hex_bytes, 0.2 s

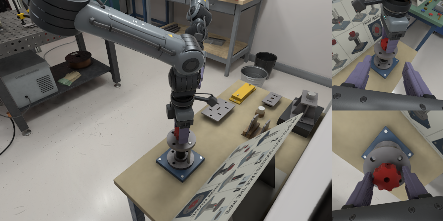R 41 531 519, 0 100 0, 17 0 -99, 58. L 73 435 667, -18 53 -83, -98 0 21, 62. Base. Camera 689, -1 64 77, 100 1 0

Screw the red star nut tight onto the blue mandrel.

8028078007F47FA24C62F80080080080080080056B800800800
